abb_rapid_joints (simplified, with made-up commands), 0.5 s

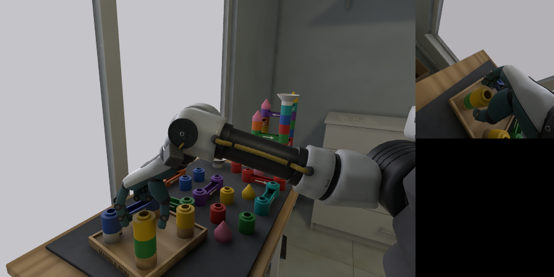R joints 11 -3 94 1 -67 -5, 507 -198 125, 1 2 -100, 100 9 1, 56, tips 15 11 124, 24 82 125, 6 83 125, -10 40 65, -21 40 59. Torso joints 457. Base. Camera 291 176 410, 23 -94 -27, -97 -24 2
MoveAbsJ [10.6,-3.1,93.6,1.3,-66.9,-5.2], v10, fine, tool0;
g_MoveTo 56.3;
Set_thumb [15.0,11.3,124.1];
Set_index [23.8,82.4,125.1];
Set_middle [6.4,82.9,125.1];
Set_ring [-10.0,40.4,65.3];
Set_little [-21.0,39.5,59.4];
Set_torso [456.8];
Set_base [0.0,0.0,0.0];

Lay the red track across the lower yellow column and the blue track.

MoveAbsJ [8.5,0.5,102.7,-1.7,-73.8,5.0], v150, fine, tool0;
g_MoveTo 56.4;
Set_thumb [15.1,11.4,124.2];
Set_index [23.8,82.6,125.1];
Set_middle [6.4,82.8,125.1];
Set_ring [-10.0,40.4,66.0];
Set_little [-20.6,39.6,59.4];
Set_base [0.0,-0.1,0.0];
